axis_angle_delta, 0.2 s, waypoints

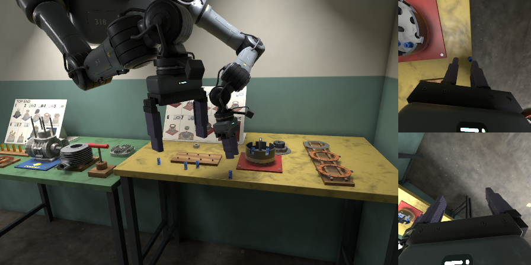R 603 -45 275, 2 3 -100, 15 -99 -3, 94. L 355 264 89, 18 10 -98, 49 -87 0, 30. Base. Camera 1041 -244 431, -84 46 -29, 49 87 -4

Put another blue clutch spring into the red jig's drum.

right position: 0.0 0.0 0.0; rotation: 0.95 0.30 0.03 0.1
left position: 0.7 -2.1 -1.7; rotation: 0.00 0.00 -1.00 4.0
